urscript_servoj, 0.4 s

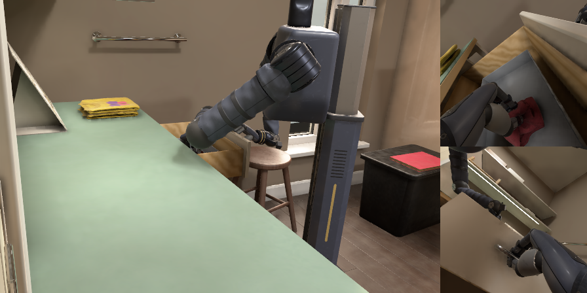R joints 17 71 -114 86 -119 -101 165, 242 -352 69, 77 49 -41, 35 22 91, 0, tips 16 40 124, 20 50 125, 6 45 124, -12 48 122, -28 56 110. L joints 48 -7 -93 82 21 -61 51, 378 -234 35, -1 -1 -100, -67 74 0, 6, tips 18 -29 124, 21 -51 126, 4 -49 125, -13 -51 122, -29 -53 110. Torso joints 574. Base. Camera 188 1356 639, 5 -94 -33, -99 -8 6
servoj([0.3024, 1.2467, -1.9877, 1.5002, -2.0725, -1.7701, 2.8771]) # right
rq_move(255) # right
set_thumb([0.016, 0.040, 0.124]) # right
set_index([0.020, 0.050, 0.125]) # right
set_middle([0.006, 0.045, 0.124]) # right
set_ring([-0.012, 0.048, 0.122]) # right
set_little([-0.028, 0.056, 0.110]) # right
servoj([0.8351, -0.1242, -1.6215, 1.4237, 0.3587, -1.0610, 0.8897]) # left
rq_move(240) # left
set_thumb([0.018, -0.029, 0.124]) # left
set_index([0.021, -0.051, 0.126]) # left
set_middle([0.004, -0.049, 0.125]) # left
set_ring([-0.013, -0.051, 0.122]) # left
set_little([-0.029, -0.053, 0.110]) # left
set_torso([0.574])
set_base([0.000, 0.000, 0.0000])

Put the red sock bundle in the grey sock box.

servoj([0.2923, 1.2502, -1.9909, 1.5016, -2.0670, -1.7840, 2.8748]) # right
rq_move(238) # right
set_thumb([0.016, 0.032, 0.124]) # right
set_index([0.023, 0.061, 0.125]) # right
set_middle([0.008, 0.057, 0.124]) # right
set_ring([-0.013, 0.061, 0.122]) # right
set_little([-0.028, 0.065, 0.110]) # right
servoj([0.8361, -0.1233, -1.6215, 1.4245, 0.3590, -1.0606, 0.8896]) # left
rq_move(133) # left
set_thumb([0.015, -0.016, 0.125]) # left
set_index([0.021, -0.077, 0.125]) # left
set_middle([0.004, -0.076, 0.125]) # left
set_ring([-0.013, -0.074, 0.122]) # left
set_little([-0.028, -0.077, 0.109]) # left
set_base([0.000, 0.000, 0.0002])
